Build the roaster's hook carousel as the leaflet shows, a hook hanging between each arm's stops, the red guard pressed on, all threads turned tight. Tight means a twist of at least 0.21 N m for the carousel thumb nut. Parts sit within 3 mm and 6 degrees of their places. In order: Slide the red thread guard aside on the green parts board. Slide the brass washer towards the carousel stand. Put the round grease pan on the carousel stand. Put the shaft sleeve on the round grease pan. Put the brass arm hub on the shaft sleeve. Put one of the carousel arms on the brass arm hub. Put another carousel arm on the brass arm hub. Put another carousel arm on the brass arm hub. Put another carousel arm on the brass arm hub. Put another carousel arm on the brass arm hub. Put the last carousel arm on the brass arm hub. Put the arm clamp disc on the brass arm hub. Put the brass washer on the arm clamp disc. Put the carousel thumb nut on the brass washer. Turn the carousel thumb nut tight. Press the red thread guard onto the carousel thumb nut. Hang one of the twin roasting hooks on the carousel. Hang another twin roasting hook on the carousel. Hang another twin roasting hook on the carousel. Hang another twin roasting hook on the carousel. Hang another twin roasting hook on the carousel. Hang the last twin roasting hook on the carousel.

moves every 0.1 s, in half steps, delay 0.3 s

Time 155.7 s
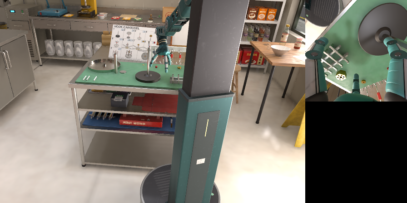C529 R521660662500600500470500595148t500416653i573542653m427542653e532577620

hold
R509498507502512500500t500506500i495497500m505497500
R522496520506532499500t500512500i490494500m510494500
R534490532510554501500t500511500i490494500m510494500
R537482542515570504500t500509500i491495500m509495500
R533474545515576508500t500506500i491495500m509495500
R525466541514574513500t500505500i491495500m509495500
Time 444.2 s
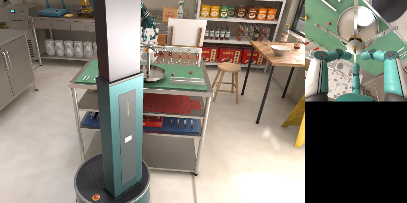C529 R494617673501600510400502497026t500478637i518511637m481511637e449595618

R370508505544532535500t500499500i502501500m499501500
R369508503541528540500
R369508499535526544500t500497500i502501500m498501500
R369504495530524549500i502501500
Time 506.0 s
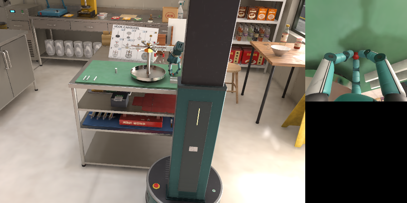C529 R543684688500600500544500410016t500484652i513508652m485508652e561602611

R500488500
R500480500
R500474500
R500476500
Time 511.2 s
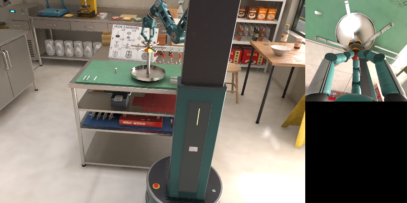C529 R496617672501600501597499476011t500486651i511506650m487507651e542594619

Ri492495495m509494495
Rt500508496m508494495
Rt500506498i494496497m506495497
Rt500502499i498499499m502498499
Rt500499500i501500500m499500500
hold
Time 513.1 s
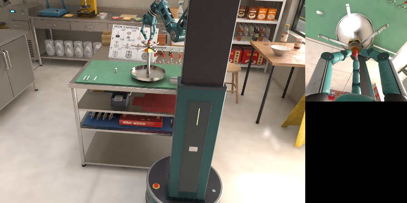C529 R497611673501600502598500479029t500477652i520512652m480512652e541592622

R565532611529496509500t500494500i506503500m494503500
R565532609533498508500t500494500i506503500m494503500
R565530607535500508500
R564528603535504506500
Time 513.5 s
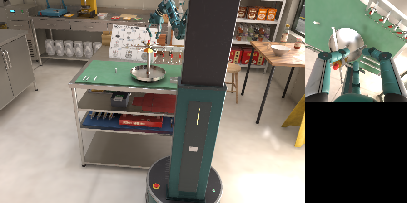C529 R507613690496599513599506491038t500472652i523513653m477514652e549590628

R556524586531506505500
R543518563524506501500
R524510535516504500500
hold
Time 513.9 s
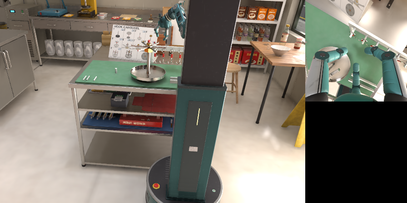C529 R523620717489592538599514494051t500466652i529517653m471517652e557589632

hold
hold
hold
hold
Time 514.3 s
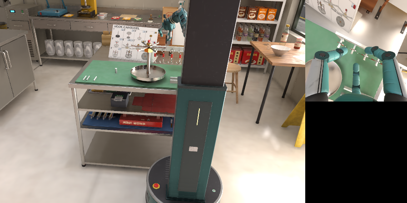C529 R529623727490587549599516493051t500466652i530517653m470517652e560589633

R502504500
R500516500e500514502
R500532500e500532502
R500544500e500542500
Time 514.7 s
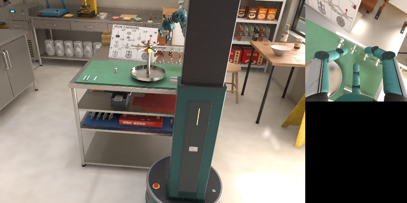C529 R529622726490586549599516493051t500466652i530517653m470517652e560589632

R500550500e500542500
R500548500e500540500
R500540500e500540500
R500536500e500540502
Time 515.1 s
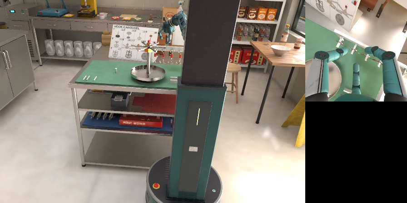C529 R529629726490586549599516493051t500466652i530517653m470517652e560595632

R500540500e500540502
R500540500e500540500
R500530500e500538502
R500514500e500528502
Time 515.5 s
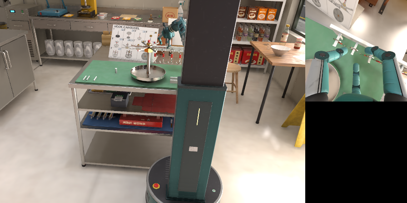C529 R529639726490586549599516493051t500466652i530517653m470517652e560603632

hold
hold
hold
hold
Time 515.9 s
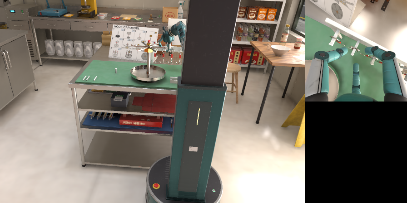C529 R529645726490586549599516493051t500466652i530517653m470517652e560611632

R500518500
R498532500
R500536500500498500500
R500534500t500502500i498499500m502499500
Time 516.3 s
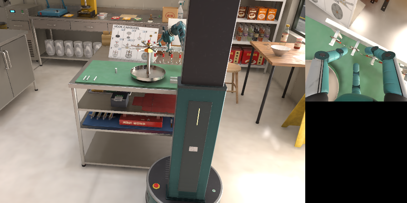C529 R529645726490586549599516493051t500466652i530517653m470517652e560611632

R502534502500500500500t500503499i495497498m504498499
R499532506t500502500i498499500m502499500
R495532509t500504500i496498500m504498500
R491530511t500506501i495497501m506497501
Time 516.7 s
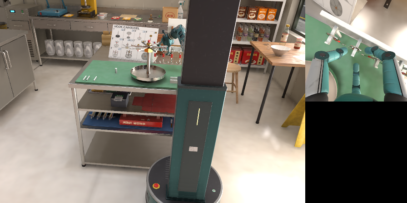C529 R529651726490586549599516494051t500466652i530517653m470517652e560612632

R491526513t500506500i496498500m504498500
R491516513t500506500i494497500m505497500
R491510511t500505500i495497500m505497500
R493504507t500505500
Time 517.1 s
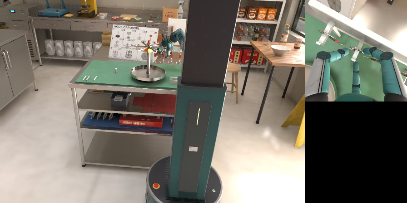C529 R528659728490587549599515493040t500471652i525514653m475514652e560611633

Rt500505500i495497500m505497500
R498500500t500501500i499499500m501499500
Rt500504499i494497498m506497498
Rt500507497i490494495m510494495
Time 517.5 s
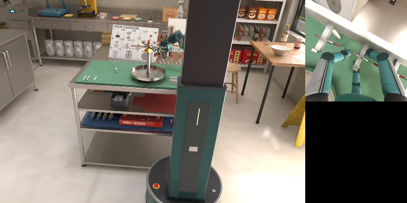C529 R526662730490587549599515493027t500478652i518511653m481511653e559608636

R498500500t500504500i497498500m504498500
Rt500501500i499499500m501499500
R500500500t500503499i495497498m504497498
Rt500509496i488493494m512493494
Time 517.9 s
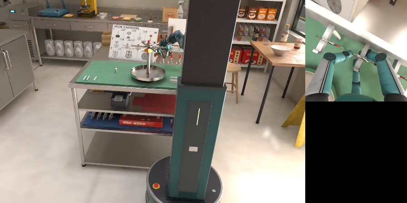C529 R526662731490586549599515494014t500484651i513507651m487508651e559608636

Ri489494494m511494494
hold
hold
hold
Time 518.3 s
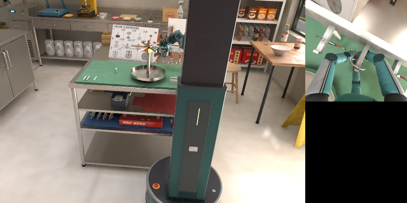C529 R525662731490586549599515494007t500487651i510506650m490506650e559608636

R500498500
R500488500
R500478498498500500500
R500480484492500501500i490494494
R499488470484500502500
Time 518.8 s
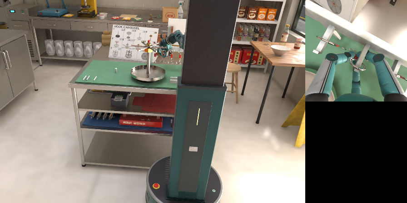C529 R525662731490587549599515493006t500488650i510506650m490506650e558608636

R498490462478500500500
R498484462476500501500
R496482462476500503500
R498484468478500502500
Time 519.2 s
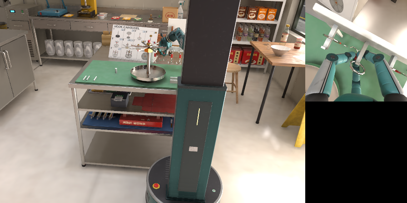C529 R525658728489589545598516493004t500489650i509505650m491505650e559608635

R500490482486500500500
Rm509496495
R498500498498500500500m509496495
Rm509496495
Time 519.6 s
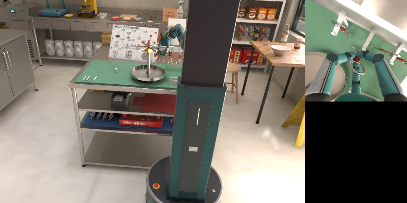C529 R525655719488595527598516490004t500489650i509505650m491505650e559608636

R500496500500498498500t500504498m509496495
R506480497495484491500i490495495m510496495
R509458495492466481500i490495495m510496495
R506432499491446471500i490495495m510496495
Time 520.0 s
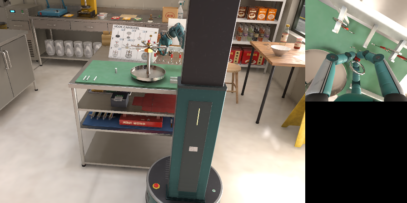C529 R524655718488596525598515489004t500489650i509505650m491505650e558608636

R498414504494430464500i490496494m510496495
R489406513500418464500i490496494m510496495
R482412520508412467500i490496494m510496495
R477434531517410476500i490496494m510496494
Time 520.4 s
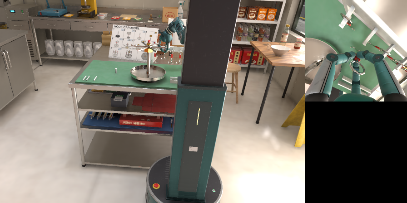C529 R526646717496598519599502513004t500489650i509505650m491505650e556599644

R476464539525410487500i490496494m510496494
R480484538527410493500i490496494m510496494
R486494534528408495500i490496494m510496495
R489498525526408495500i490496494m510496495
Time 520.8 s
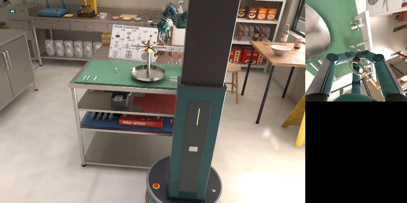C529 R523629722506596527569477568004t500489650i509505650m491505650e548577655

R494500515523406493500i490496495m510496495
R500502504521406492500i490496494m510496494
R506506495519406488500i490496494m510496494
R511510487516406484500i490496494m510496494
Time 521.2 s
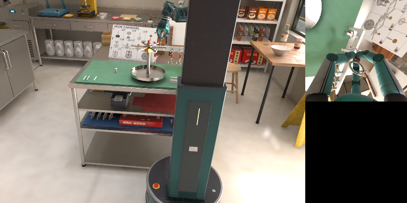C529 R519627730485589543511459590004t500489650i509505650m491505650e546570657

R516514478516406482500i490496495m510497495
R520516467516406484500i490496495m510497495
R523518455515406486500i490496494m510497494
R527516441515406488500i489496494m510497494
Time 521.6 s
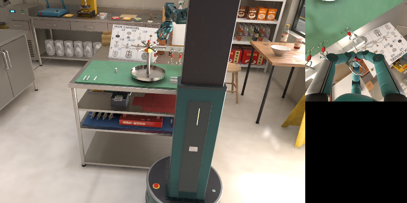C529 R520628729463586536448449568004t500489650i509505650m491505650e548574656

R530512428517406488500i489496494m510497494
R534510414518408484500i490496495m510497495
R537506403520408480500i490496494m510497495
R540500393521408475500i490496494m510497495
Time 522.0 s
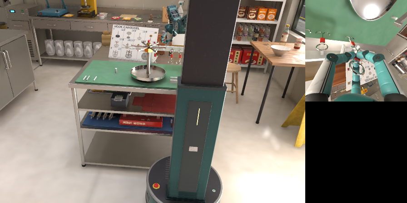C529 R525631719453587516413452510004t500489650i509505650m491505650e551589649

R540498389521410471500i490496494m510497494
R539500387520412467500i490497494m511497494
R534502389520412464500i490497495m511497495
R519506403520414460500i490497495m510497495
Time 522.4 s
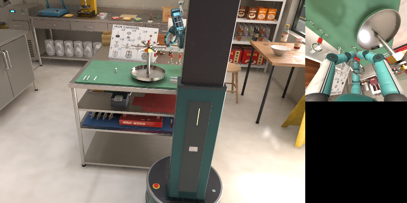C529 R533633698462593499423468445004t500489650i509505650m491505650e554609634

R499512424516420460500i489497495m510497495
R473518457512436464500i489497494m511497494
R456520487511454471500i489497494m511497494
R452514501506476483500i489497494m511497494
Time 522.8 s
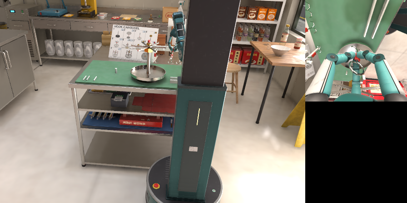C529 R541633675490600499469496405004t500489650i509505650m491505650e555622615

R458506505i489497494m511497494
R476500505i489497494m511497494
R492500501i489497494m511497494
Ri489497494m511497494
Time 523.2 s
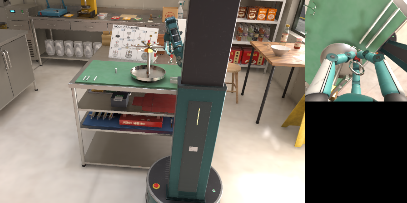C529 R534637670512599507504507400004t500489650i509505650m491505650e552625605

Ri489497494m511497494
R498498500i489497494m511497494
R486502500502502504500i489497494m511497494
R473504497505506506500i489497494m511497494
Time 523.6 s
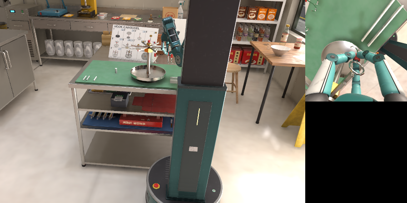C529 R531637670511599507504507400004t500489650i509505650m491505650e550625606

R466502498i489497494m511497494
R466500502500504500500i489497494m511497494
R476504503500512500500i489497494m511497494
R490508503500522500500i489497494m511497494
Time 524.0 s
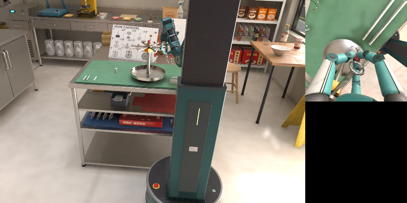C529 R528637670509599509502508400004t500489650i509505650m491505650e550625605

R498506502500516500500i489497494m511498494
Ri489497494m511498494
Rt500503498i489497494m511498494
Ri489497494m511498494
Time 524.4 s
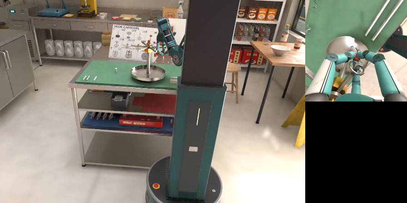C529 R523638670510599508493509401004t500489650i509505650m491505650e546624606

Ri489497494m511498494
R500500500500504500500i489497494m511498494
R500502500500506500500i489497495m511498495
R500506500i489497495m511498495
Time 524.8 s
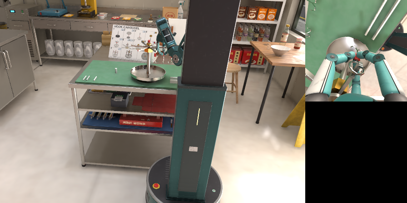C529 R523639670510599508490509401004t500489650i509505650m491505650e546624607

R500508500i489497495m511498495
R500506500t500503499i489497494m512497494
Ri491498496m509498496
R500504500t500501500i497499499m503499499
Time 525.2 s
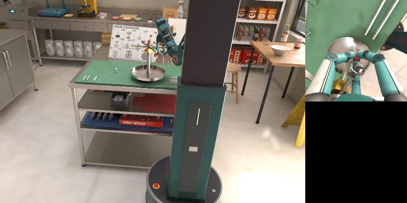C529 R523639670510599507488509401005t500489650i509505650m491505650e546624606

Rt500499500i501500500m499500500
Ri501501500m499501500
Rt500498500i501501500m498501500
Rt500497500i502501500m498501500
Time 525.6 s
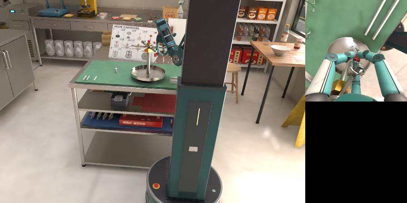C529 R523640670510599508488509401005t500489650i509505650m491505650e546624606

Rt500493500i506504500m494503500
Rt500487501i512507501m488507501
Rt500482502i516509502m484509502
Ri513508502
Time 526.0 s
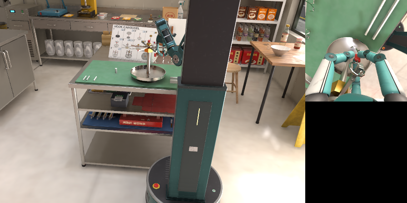C529 R523640670510599507488509401011t500486650i511507650m488507650e546624606

Rm492505501
hold
R500498498t500499500
R499488492
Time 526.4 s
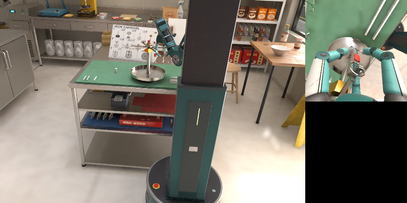C529 R523640670510599507488509401046t500467652i527516652m473516652e546624606

R499476488
R499458490
R500442496
R500432498502500500500
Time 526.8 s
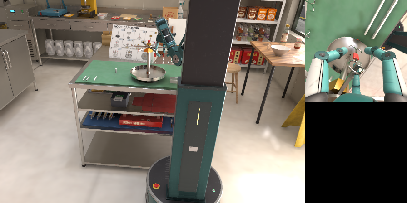C529 R523639670510599508488509401051t500466652i529517653m471517652e546624606

R500430500506502501500
R500444504512514513500
R501462510515532528500
R502474520519550544500
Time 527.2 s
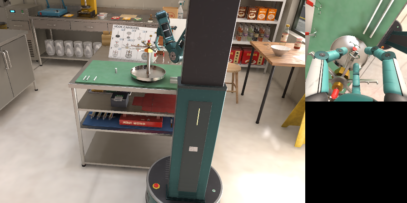C529 R523627668510599509488510401051t500466652i529517653m471517652e542621611

R499480530521562558500
R499486540519568564500
R499488546515568565500
R499490548516568567500
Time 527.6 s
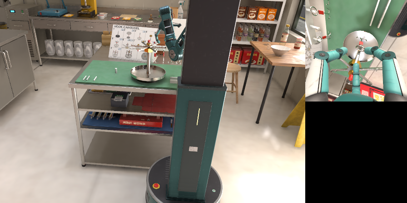C529 R522617672489597522457516411051t500466652i529517653m470517652e541619614

R500492550514568567500
R502494552512568569500
R504492552510568571500
R504494552508566570500
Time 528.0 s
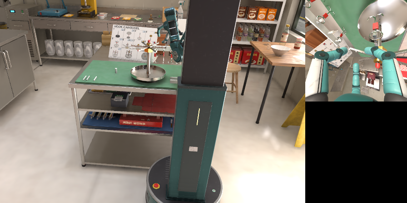C529 R521614683462580547416492446051t500466652i529517653m470517652e546621613

R506494550504566570500
R507496547502568572500
R509498545502568570500
R513506545502568570500
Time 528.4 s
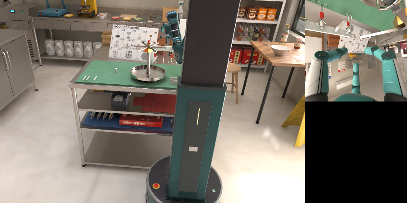C529 R522612695457553573415448488051t500466652i529517653m470517652e550622612

R517512542500570570500
R520522538502570568500
R520526538504568568500
R520528534504566570500
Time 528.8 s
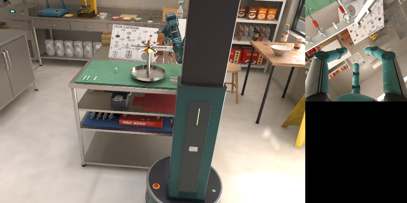C529 R524613705477534591457412521051t500466652i529517653m470517652e551622612

R522528532504566572500
R523528528504566572500
R523528526502564574500
R521526524502562574500
